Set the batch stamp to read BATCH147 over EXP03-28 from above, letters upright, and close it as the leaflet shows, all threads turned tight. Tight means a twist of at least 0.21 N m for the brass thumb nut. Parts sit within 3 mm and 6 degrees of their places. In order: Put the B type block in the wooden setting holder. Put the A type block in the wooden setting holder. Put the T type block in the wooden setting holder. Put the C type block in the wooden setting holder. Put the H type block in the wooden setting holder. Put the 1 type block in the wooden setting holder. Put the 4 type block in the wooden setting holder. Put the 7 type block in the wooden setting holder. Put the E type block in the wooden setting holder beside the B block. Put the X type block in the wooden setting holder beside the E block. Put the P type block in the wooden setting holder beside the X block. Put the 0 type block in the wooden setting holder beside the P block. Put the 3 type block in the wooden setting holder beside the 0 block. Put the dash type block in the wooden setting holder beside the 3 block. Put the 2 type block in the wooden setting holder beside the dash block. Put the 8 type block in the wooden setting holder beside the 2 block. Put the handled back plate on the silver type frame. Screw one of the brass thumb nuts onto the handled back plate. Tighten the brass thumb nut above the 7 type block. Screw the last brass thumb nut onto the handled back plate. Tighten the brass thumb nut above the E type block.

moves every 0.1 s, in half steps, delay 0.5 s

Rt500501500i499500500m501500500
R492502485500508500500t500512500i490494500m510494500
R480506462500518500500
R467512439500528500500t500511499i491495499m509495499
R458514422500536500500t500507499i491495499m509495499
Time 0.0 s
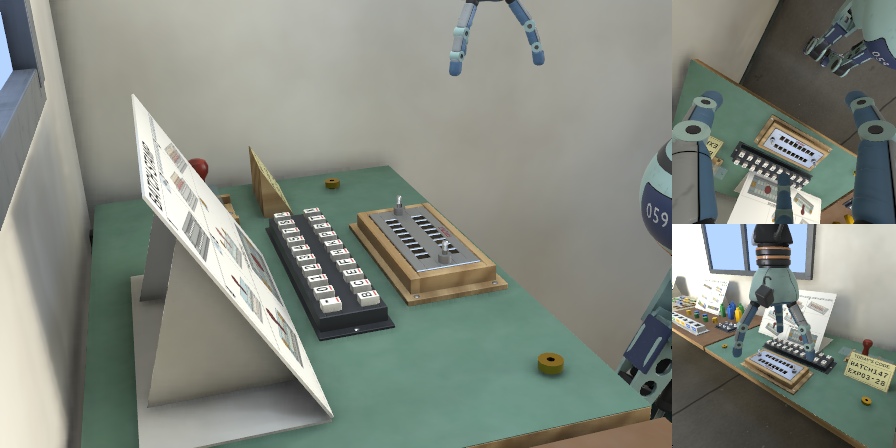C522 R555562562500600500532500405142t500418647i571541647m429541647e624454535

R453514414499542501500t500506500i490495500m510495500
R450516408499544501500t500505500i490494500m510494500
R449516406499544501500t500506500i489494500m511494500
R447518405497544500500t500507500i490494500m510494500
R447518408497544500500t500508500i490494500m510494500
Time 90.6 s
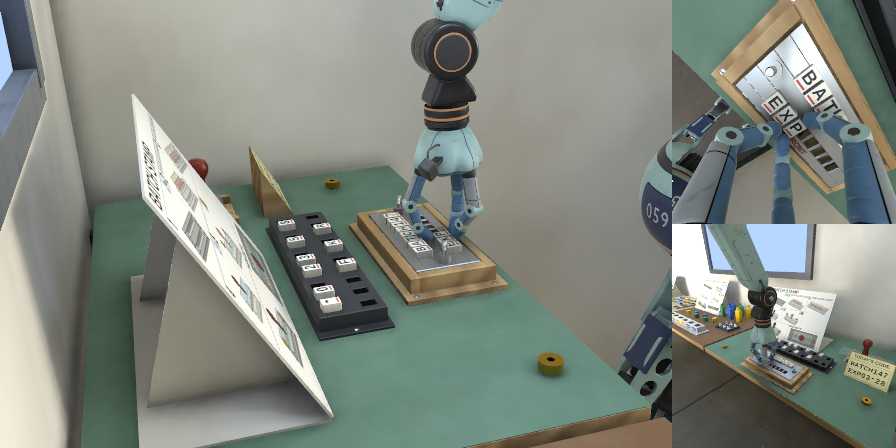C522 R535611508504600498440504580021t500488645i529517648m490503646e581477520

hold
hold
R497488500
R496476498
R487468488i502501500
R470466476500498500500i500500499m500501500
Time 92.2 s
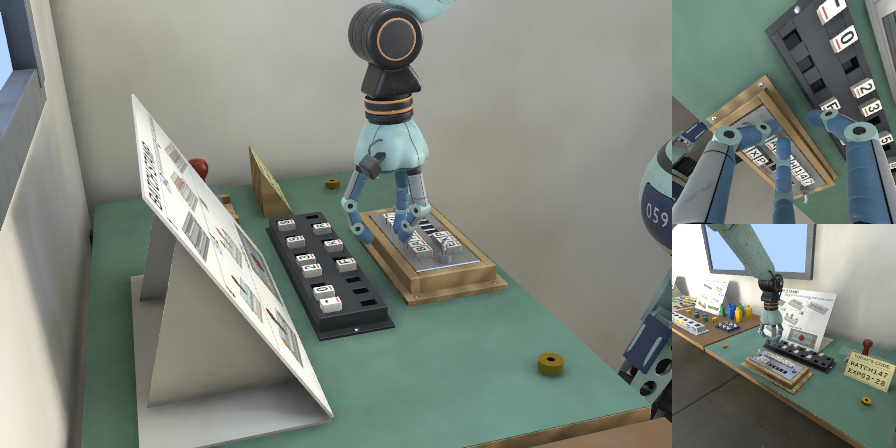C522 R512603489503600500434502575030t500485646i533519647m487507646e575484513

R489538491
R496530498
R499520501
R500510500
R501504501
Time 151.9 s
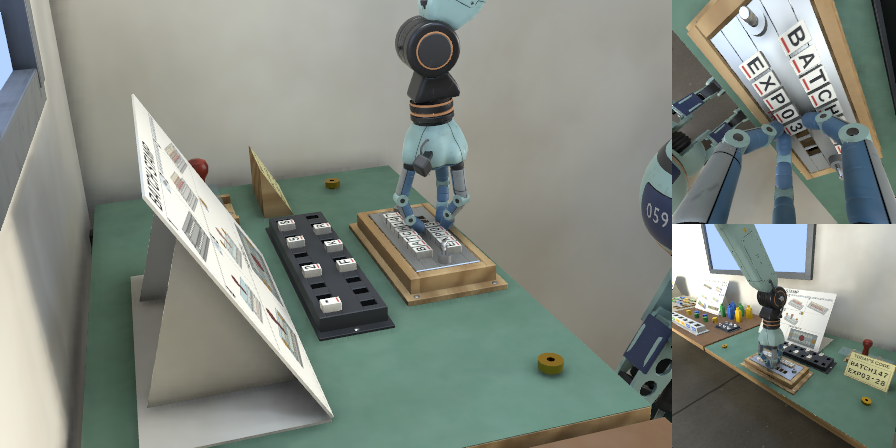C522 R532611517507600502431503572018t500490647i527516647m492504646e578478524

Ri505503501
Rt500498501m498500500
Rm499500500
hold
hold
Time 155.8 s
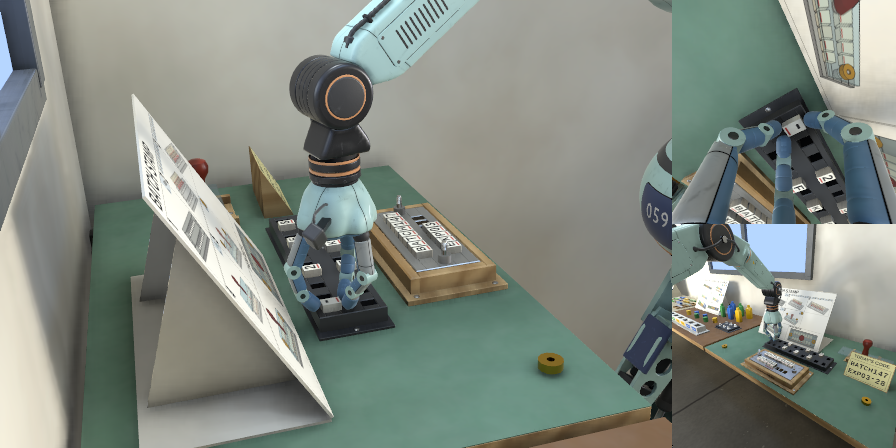C522 R495614466500600500429500570022t500489646i529517647m489506646e564509499

hold
Rt500502500m503500500
R500500500
R500492500
R500484500
R500476500
R503470503
R509460516
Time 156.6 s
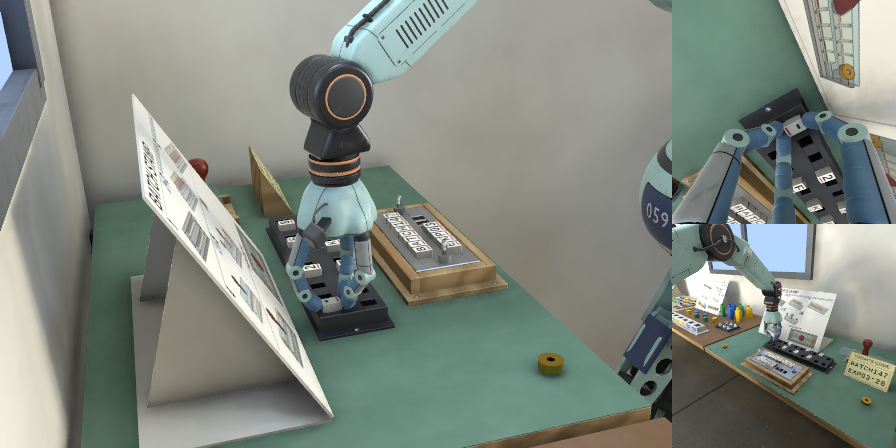C522 R495614466500600500429500570019t500490647i528516648m491505647e564509499

R519456534
R536470556
R549486577
R553494587
R553498587
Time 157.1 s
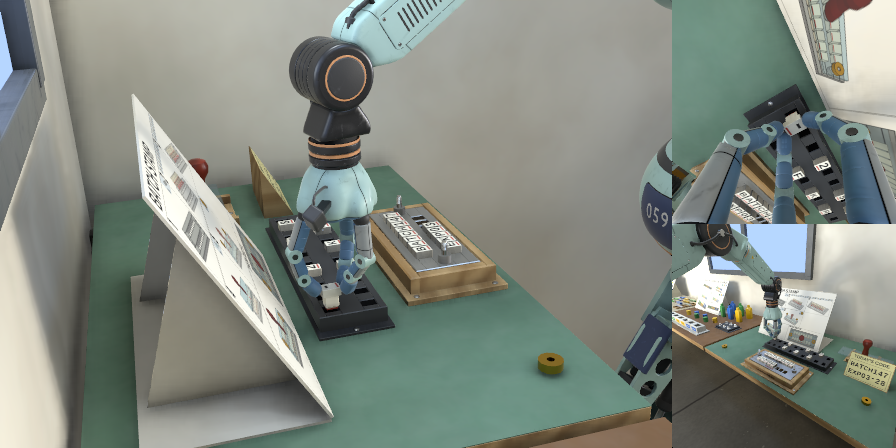C522 R496607467500600500429500570019t500491647i528516648m492505647e565506500

R556500590
R556500590
R556500590
R556500587
R553502584
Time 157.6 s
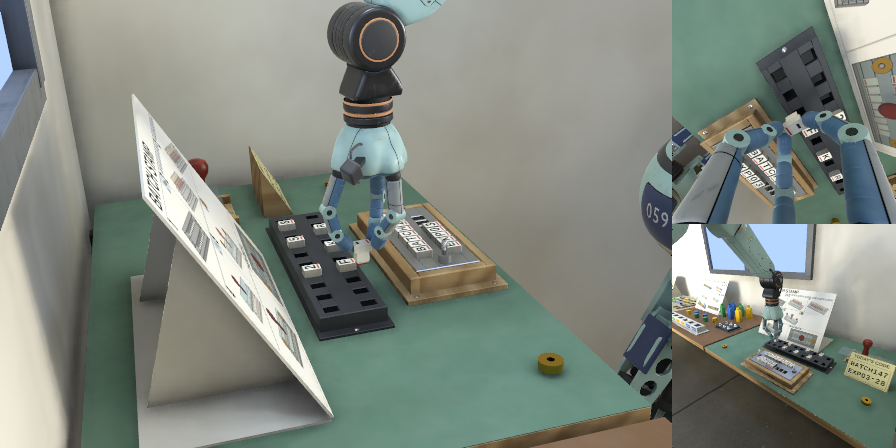C522 R507602485499600499429500570018t500491647i528516648m492505647e573489509

R549502579
R539506562
R529510544
R514508522
hold
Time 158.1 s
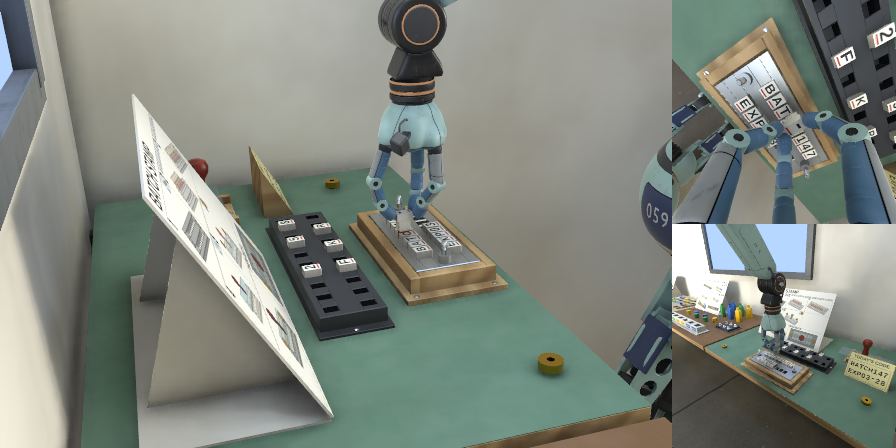C522 R523602510499600499429500570018t500491647i528516648m492505647e581476521

hold
R499500499501500499500
hold
hold
R501512499500506500500
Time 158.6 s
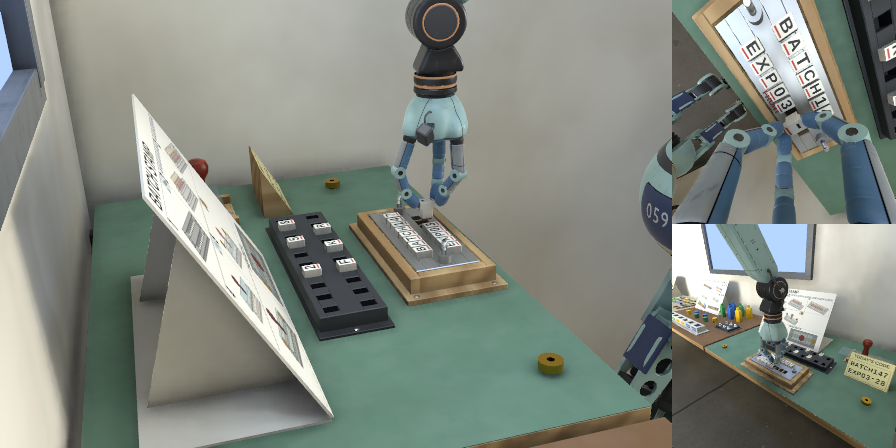C522 R531603522500600499429500570018t500491647i528516648m492505647e585472527

R501522499500512500500
R501524499500510500500
R500522500
R500518500
R500516500
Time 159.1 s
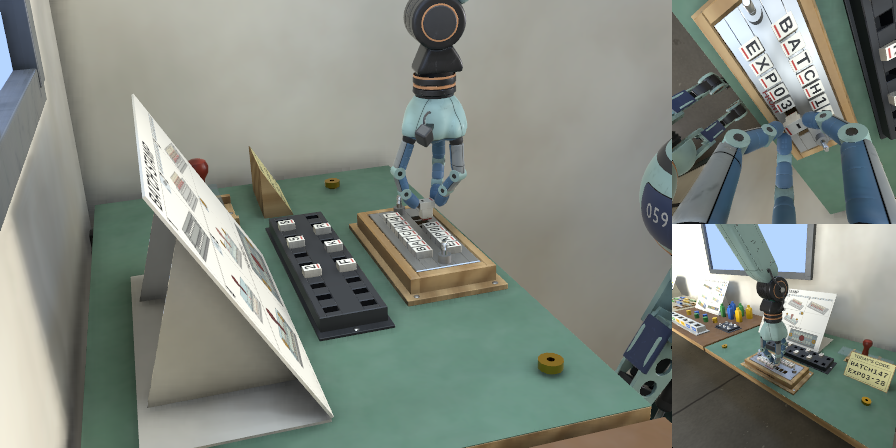C522 R531604522500600500430500572018t500491647i528516648m492505647e584473527

R500514500
R500510500
hold
hold
hold
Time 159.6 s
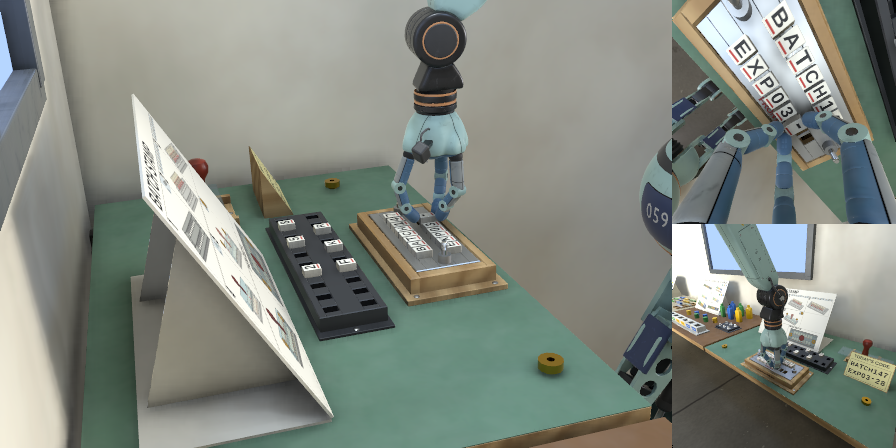C522 R531610522500600500433500575018t500491647i528516648m492505647e581475526

Rt500497500i503502500m498501500
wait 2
Rt500497500i503502500m498501500
Ri504502500m498501500
Rt500497499
Rt500497500i505502501
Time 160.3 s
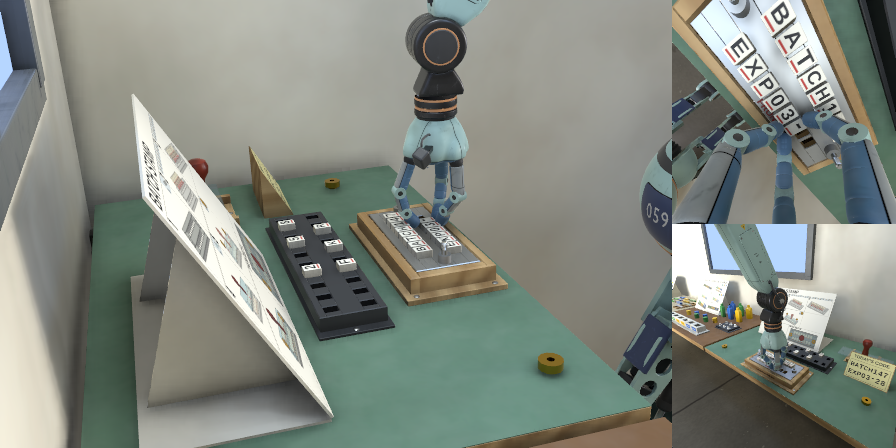C522 R531611522500600500433500575021t500489647i530517648m491506647e580476526

Rt500497500
hold
hold
R497488500
R496474498i504502501
R485466489
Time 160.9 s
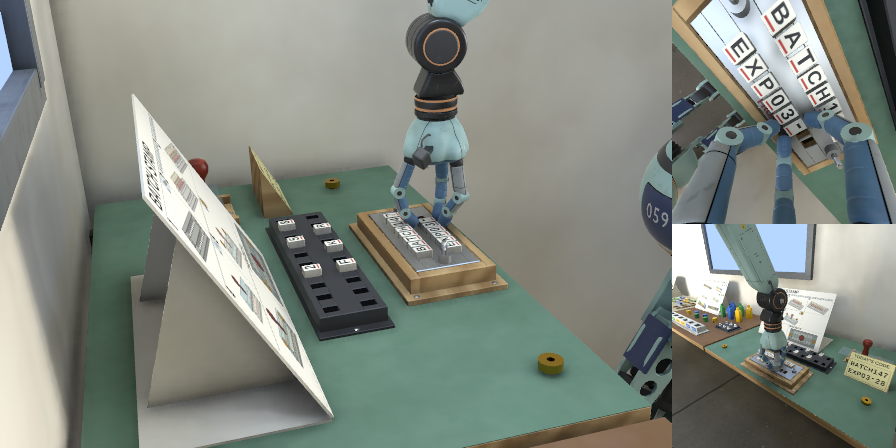C522 R531611522500600500433500575027t500485647i530517648m488507647e580476526

R469466477500498500500t500501500i500500499m499500500
R446476460i500501499m499501500
R428490446500498500500m498501500
R419498439500496500500i499500499
R416500436500496500500
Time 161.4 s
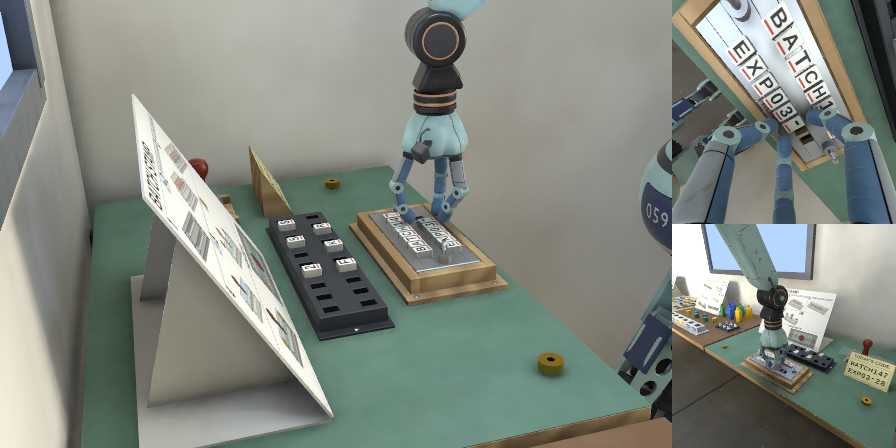C522 R531608522500600500433500575030t500483647i534519649m488507647e582475526

R413500436499496501500m500500499
R414502437499496501500
R420506440499496501500
R428514446499496501500
R448528463
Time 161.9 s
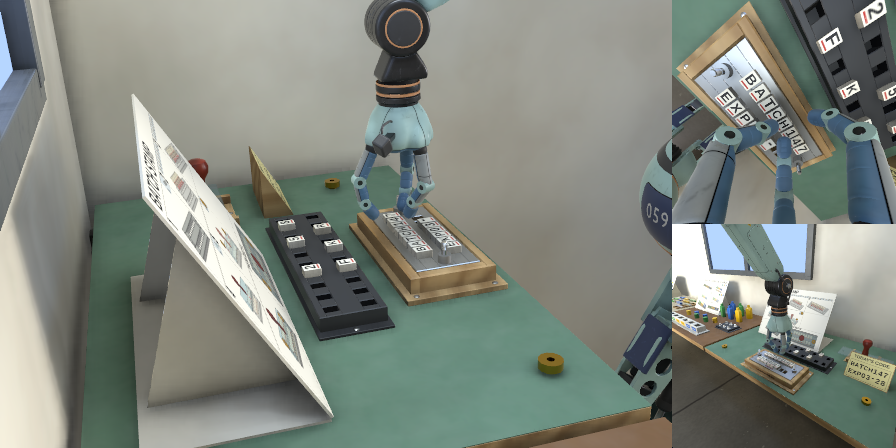C522 R515603510500600500432500573031t500484647i534519648m487508647e577480522

R471538480
R489536491
R497532497
R500520500
R501512501
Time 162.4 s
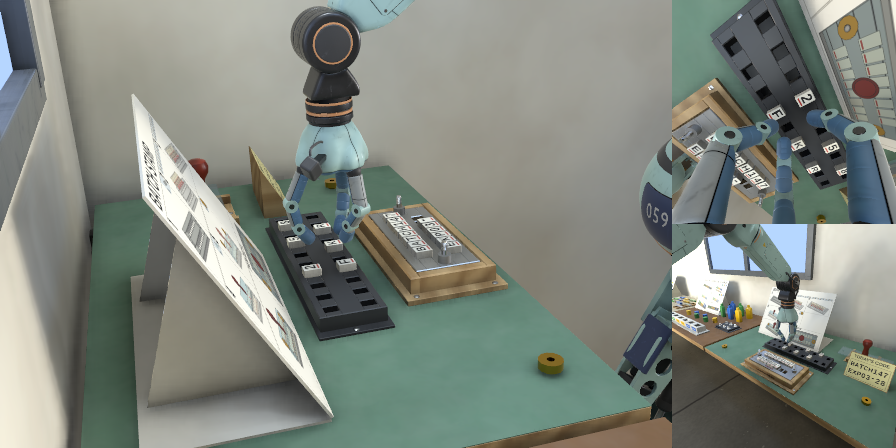C522 R493604493501600500429500571030t500484647i533519647m487508646e565498514

hold
hold
hold
Rt500503500i497499500m502499500
hold
